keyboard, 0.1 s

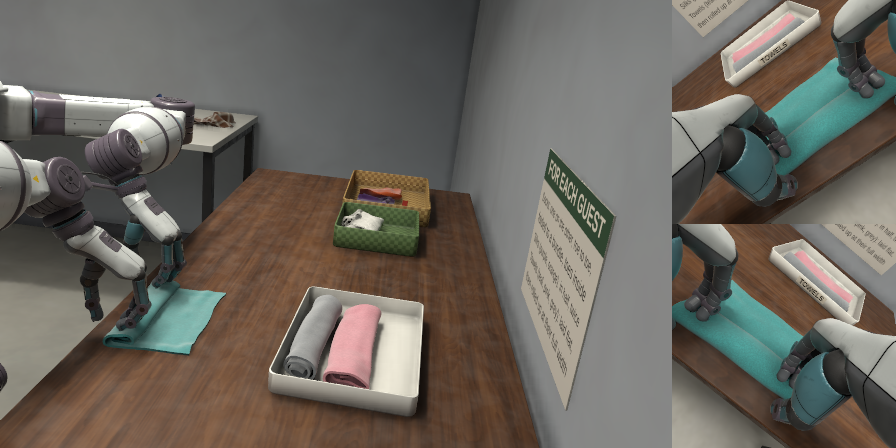R -350 558 1002, -14 99 1, 99 14 3, 27, tips 21 35 153, 30 81 154, 6 82 154. L -333 558 1177, -13 99 1, -97 -13 21, 26, tips 21 -35 153, 30 -81 154, 6 -81 154. Base. Camera 1402, 3 33 94, 100 -9 0

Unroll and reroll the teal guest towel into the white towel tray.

R> r3 thumb 0 -1 0 index 0 1 0 L> r3 x1 index 0 -1 0 middle 0 -1 0
